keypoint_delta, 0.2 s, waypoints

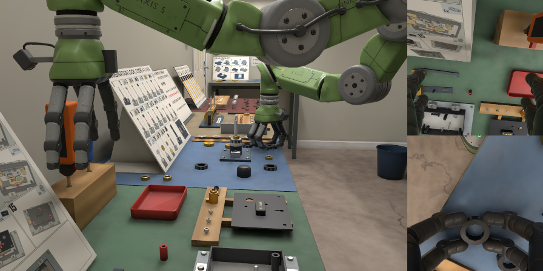R 209 308 1118, 0 100 0, -88 0 -47, 17, tips 19 -16 131, 18 16 131, -18 17 131, -18 -17 131. L -169 129 497, 0 100 0, 4 0 100, 126, tips 18 74 147, 18 -74 147, -18 -74 147, -18 74 147. Base. Camera 306, 0 23 97, 100 1 0

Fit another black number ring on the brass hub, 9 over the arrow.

R499498501496500498505500503t500500498i500496497m500496498r500504498 L500500500 B500500500
